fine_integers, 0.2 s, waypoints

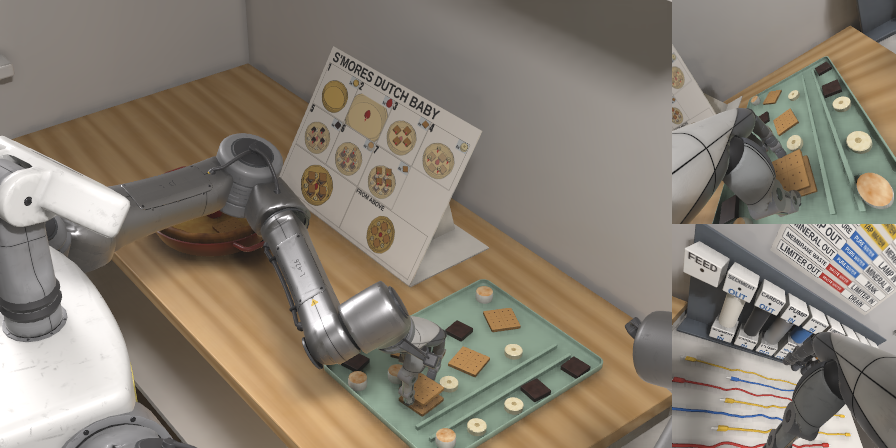R 714 -410 237, 0 0 -100, 97 -26 0, 104, tips 9 -10 133, 25 112 135, 7 113 135, -11 113 131. L 599 45 36, 0 0 -100, -89 -46 0, 30, tips 13 -18 134, 16 -81 135, 7 -47 73, -11 -44 65. Base. Camera -81 -942 1163, 39 72 -57, 87 -48 -1
71356,-41007,23688,-24871,-19119,12,10370,876,-995,13308,2490,11224,13492,653,11268,13535,-1138,11307,13135,59855,4533,3624,26812,-16361,25,2964,1331,-1825,13359,1570,-8089,13510,695,-4730,7337,-1056,-4363,6481,0,0,0

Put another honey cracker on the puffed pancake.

71353,-41019,23686,-24871,-19117,11,10370,877,-993,13308,2491,11222,13493,655,11266,13535,-1140,11305,13136,59818,4502,4865,26808,-16368,-7,1473,1315,-2536,13282,1635,-7419,13429,694,-4729,7089,-1057,-4473,6278,3,1,3
